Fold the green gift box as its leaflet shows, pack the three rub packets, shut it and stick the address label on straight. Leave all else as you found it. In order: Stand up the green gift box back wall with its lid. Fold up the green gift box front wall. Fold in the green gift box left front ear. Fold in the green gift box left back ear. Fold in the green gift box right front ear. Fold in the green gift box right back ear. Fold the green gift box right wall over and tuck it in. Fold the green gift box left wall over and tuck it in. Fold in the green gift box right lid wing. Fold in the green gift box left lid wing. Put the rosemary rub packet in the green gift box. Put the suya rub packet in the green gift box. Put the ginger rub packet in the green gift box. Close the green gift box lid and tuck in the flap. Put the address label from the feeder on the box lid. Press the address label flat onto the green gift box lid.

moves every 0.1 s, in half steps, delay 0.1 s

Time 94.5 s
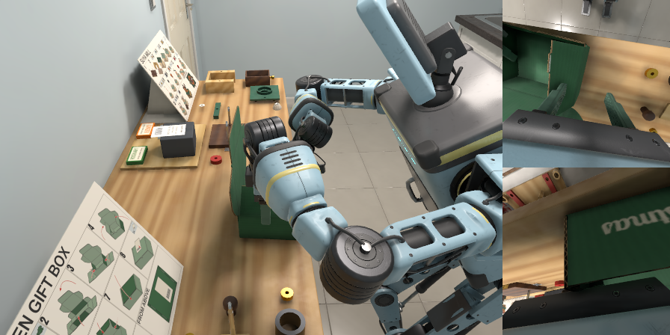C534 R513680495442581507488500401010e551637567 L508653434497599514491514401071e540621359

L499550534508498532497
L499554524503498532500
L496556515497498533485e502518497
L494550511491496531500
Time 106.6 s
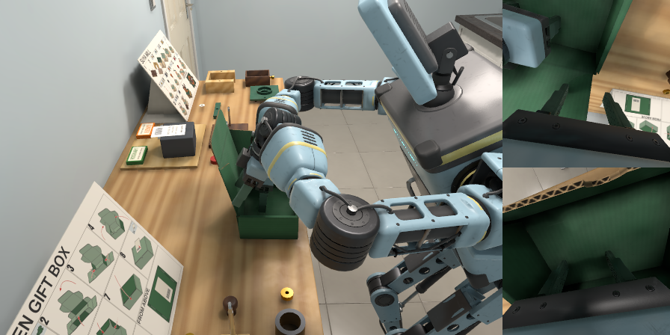C534 R507684476492600502489501401070e538630547 L490651446451587504493501400064e536614369

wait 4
L500504500
L535502497500498497500
R493530502 L573500494499498492500
R493510502 L592504493498500486500e505492486
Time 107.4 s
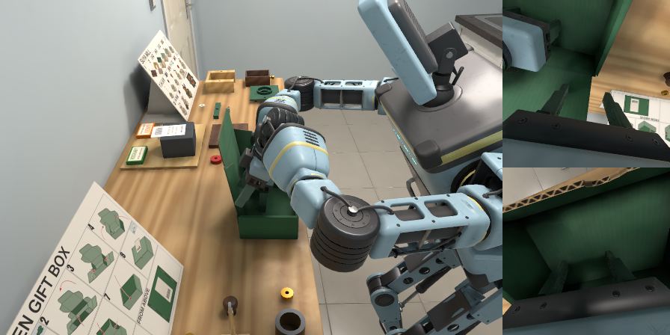C534 R507684476492600502489501401070e538630547 L494651445451587504494501400064e537614368

R496486502 L593506491498502483506e505492486
R510454497499496502500 L575494475497514485500
R531428493499492502490 L558480454495528486500
R542422495501494506500e502456507 L551472441495534486500
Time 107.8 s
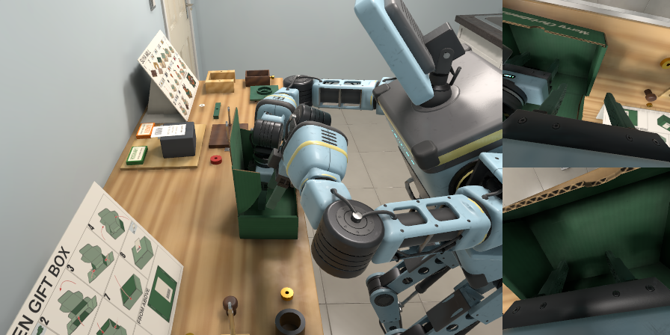C534 R508679476493600501491501400070e538628547 L512651442460592504490500401070e538613363

R547432501501496508500e506456512 L547472440495534486500
R549436508501498511500 L544474443494534488500
R551440516501498511510 L546474444494534488500
R547448541501486508500 L547472443495534486500
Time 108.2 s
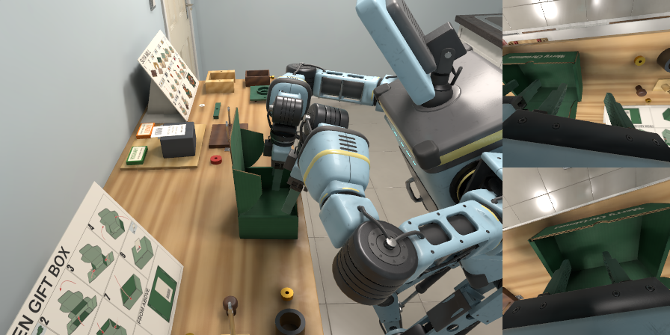C534 R518663477486599502494501400060e540619550 L523644429470595510464498407070e545612349

R541456567499472504500 L543474445496532489500
R538462582500468503500 L526486467498520493500
R536462584500466503500
R536462581500466503500
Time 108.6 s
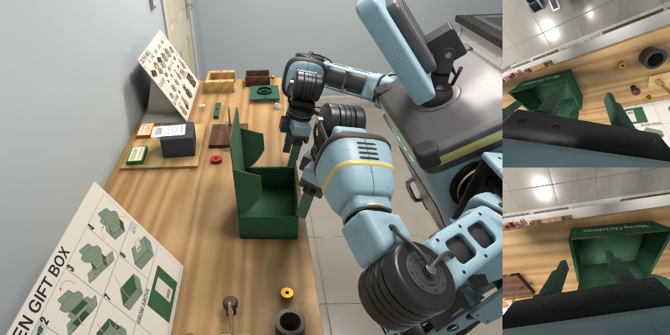C534 R527653489481598499511501401070e548615564 L531639419479597513445499417070e552612339

R537462579502466504500e572492576
R539462581502466504500e581492575
R537464577500468503500
R522478547502480501500
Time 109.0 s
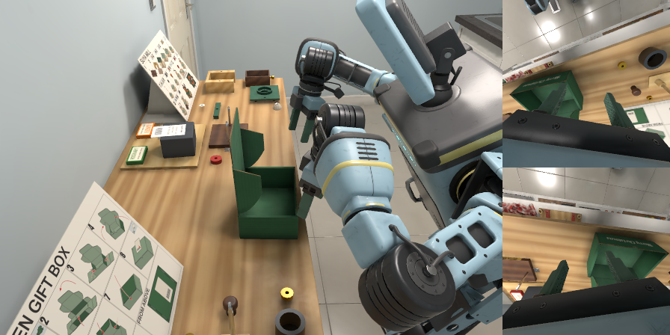C534 R536644507478597493536502407070e564614582 L531639419480597512445499417070e552612340

R506494515
hold
hold
hold
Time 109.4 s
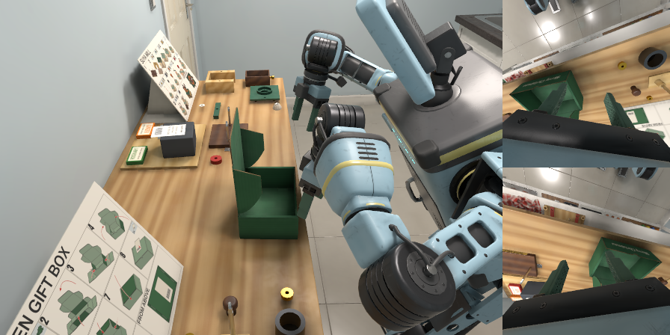C534 R539641513479597492545502411070e571614586 L531639419480597512445499417070e552612340

hold
R500500500
R503498500 L503500500
R504498501
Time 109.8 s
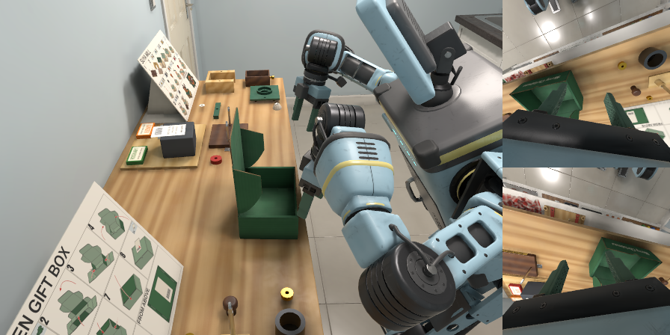C534 R539641513479597492544502410070e571614586 L531639419480597512445499417070e552612340

hold
hold
hold
B500499501
B499496504
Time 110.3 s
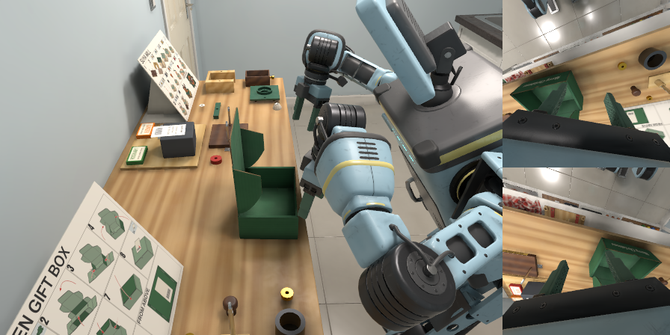C534 R539641513479597492544502410070e571614586 L531639419480597512445499417070e552612340

B498493508
B497490512
B497486515
B496483519
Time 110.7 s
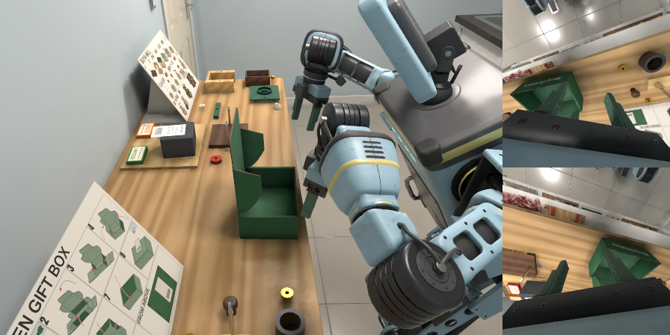C534 R538641514479597491547502412070e569614588 L533639419480597512447499415070e555612340

B495480523
B495477526
B494474529
B494472532
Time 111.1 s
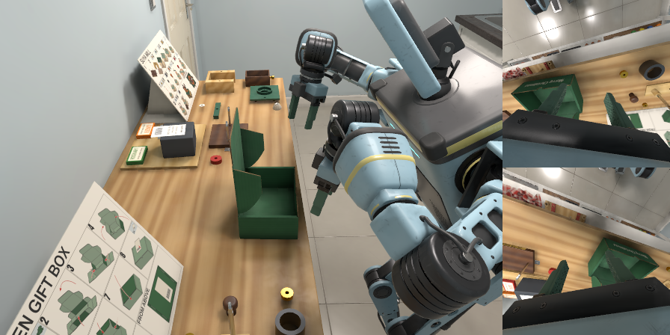C534 R536641516480597490553502415070e561614592 L538639421479597510454499411070e565612344

B493470534
B493468537
B493466539
B493464540
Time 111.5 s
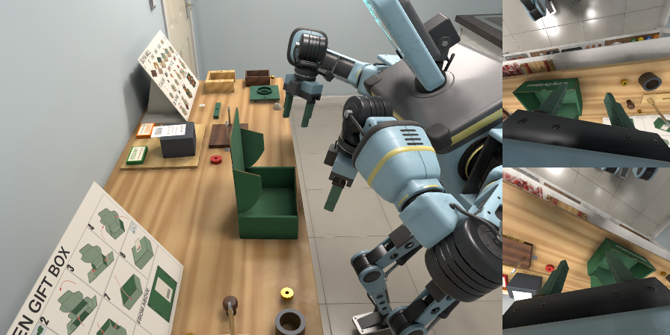C534 R533641519481597488562502422070e550614597 L545639425478597508464499407070e580612351

B492463542
B492462543
B492461543
B492461544
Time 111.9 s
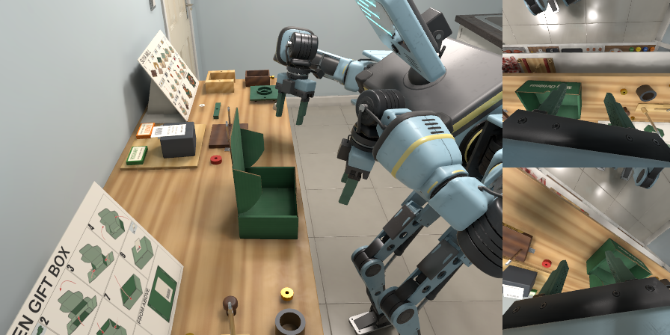C534 R528641522483597485572502430070e535614601 L553639431477597505476499403070e596612361

B492462544
B492462543
B492462542
B492463542
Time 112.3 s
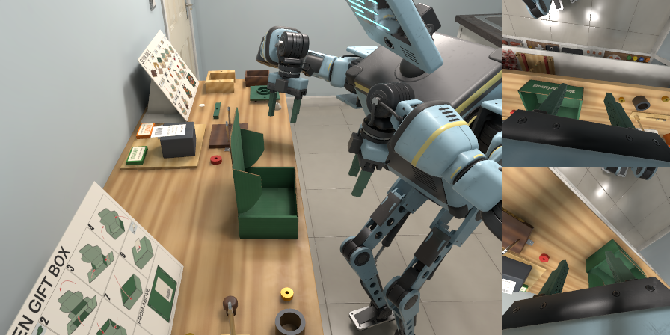C534 R523641524485597483580502441070e520614604 L560639437476597502489499401070e612612374

B492465541
B492466538
B493468536
B494470534
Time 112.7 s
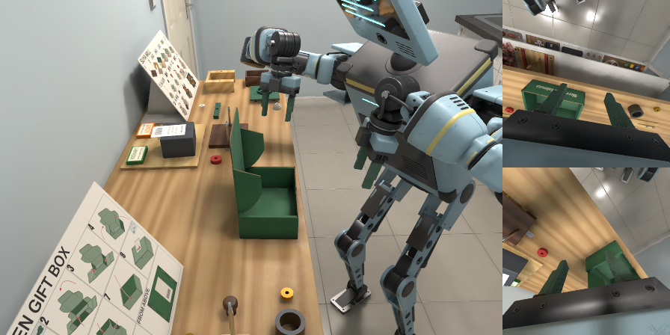C534 R518641526487597481587502451070e505614605 L565639444476597499501499400070e625612388

B494472532
B494475529
B495478525
B496480522
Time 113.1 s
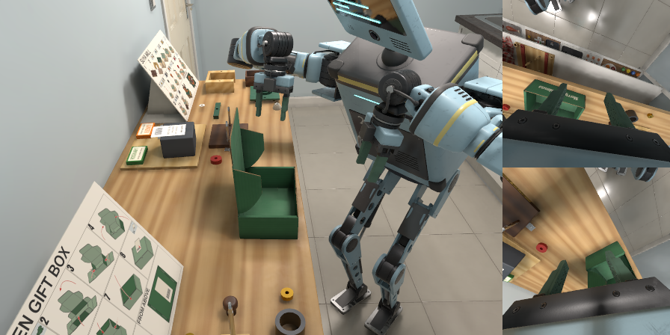C534 R514641527489597480591502459070e493614604 L569639450477597497511499401070e634612400

B496483519
B497487515
B497491511
B498494507
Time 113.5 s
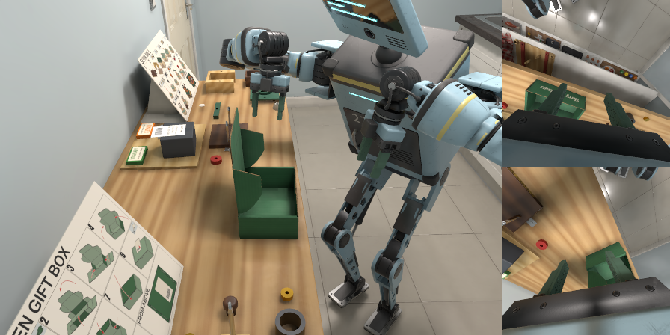C534 R512641527490597480593502464070e486614603 L570639453477597495516499401070e639612408

hold
hold
hold
hold
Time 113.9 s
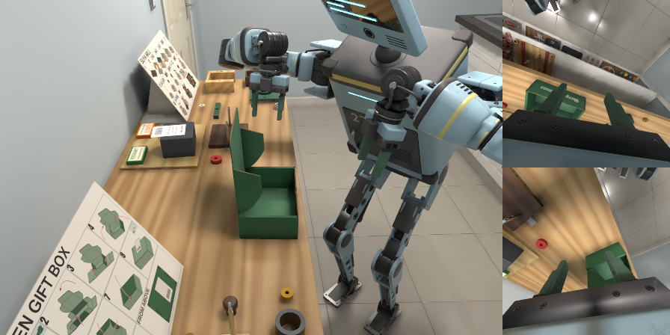C534 R512641527490597480594502465070e485614602 L571639453477597495517499401070e640612410

hold
hold
hold
R455504506500514500540
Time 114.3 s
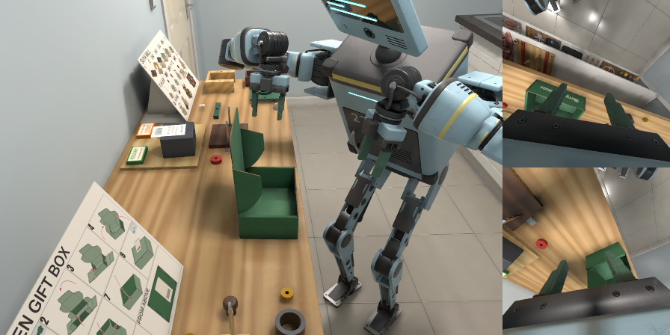C534 R512641527490597480594502465070e485614602 L571639453477597495517499401070e640612410

R412510513500526500500
R395512518500530497500
R397512516498530499500
R398512514500532500500
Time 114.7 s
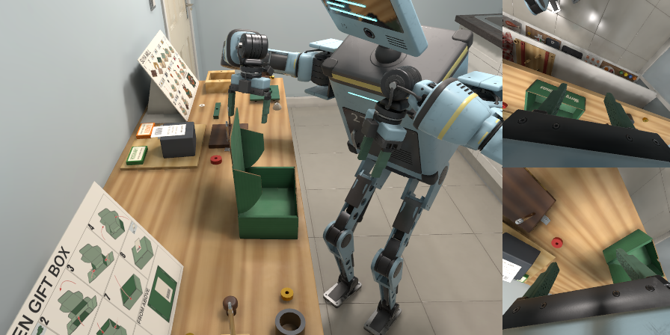C534 R494643530488598481586501449110e486617609 L571639453477597495517499401070e640612410

R398510514500532500500
R395510515500530500500
R395512515500530500500e500502503
R398512514500532500500e500498500
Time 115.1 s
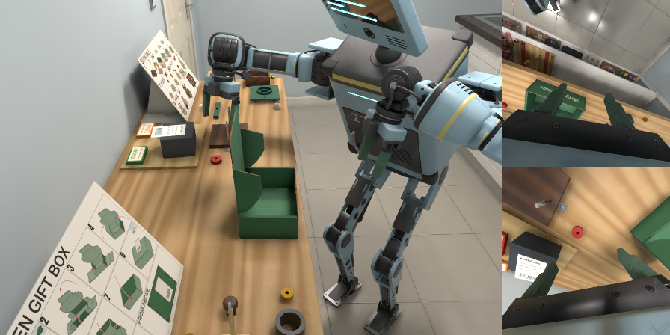C534 R472645533485598485571501430110e487619612 L571639453477597495517499401070e640612410

R398510514499532502500
R398510514499530502500
R398512514500530500500
R398512514500532500500
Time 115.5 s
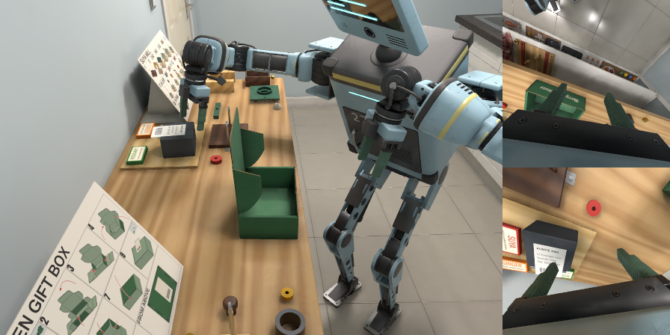C534 R449648537482598489553500415110e486619610 L571639453477597495517499401070e640612410

R398512514500532500500
R399512516499530502500
R399516516499530502500
R401522517502530501500
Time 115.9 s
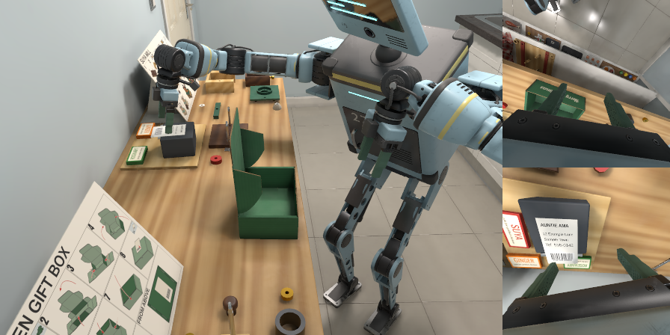C534 R427651540480598493532500405110e484620602 L571639453477597495517499401070e640612410

R405526518502526501500
R421528514499522502500
R436526514499518502500
R445524513502516501500
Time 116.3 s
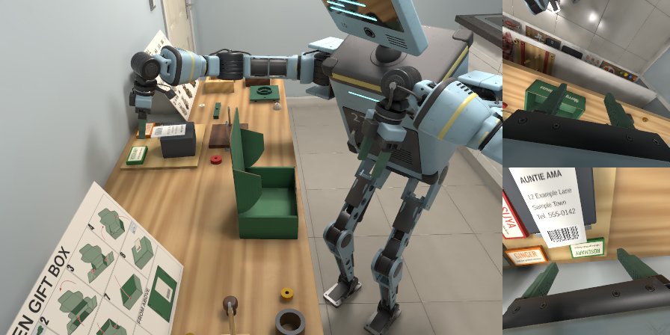C534 R408657544480598497513500401110e482619588 L571639453477597495517499401070e640612410

R464516507502510501500
R486506499
hold
hold
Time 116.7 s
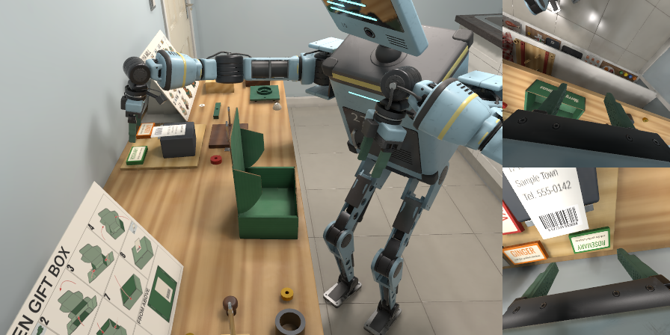C534 R402660545480598499507500400110e482618577 L571639453477597495517499401070e640612410

hold
hold
R501500498
R501500498 L500500497
R501500498
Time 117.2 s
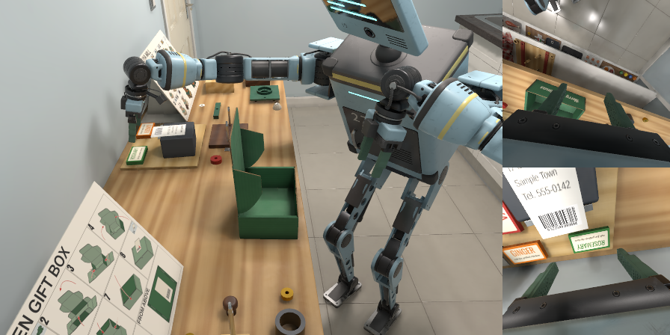C534 R402660545480598499507500400110e482618577 L571639453477597495517499401070e640612410

hold
hold
R497534490499504502500
R493568482499506502500
